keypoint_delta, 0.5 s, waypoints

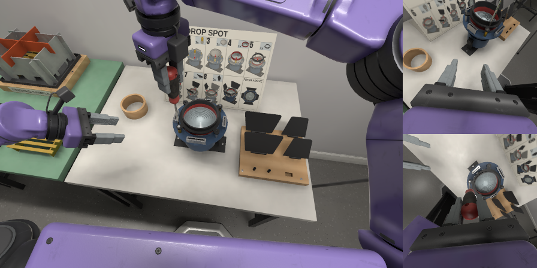R -69 302 320, 0 100 0, 61 0 80, 32. L -242 452 287, 69 64 34, 45 0 -90, 56. Base. Head 4 59. Camera 1416, 0 86 52, 100 0 0

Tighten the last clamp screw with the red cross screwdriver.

R500499501552501502451501495 L500501500500499499500499499 B500500500
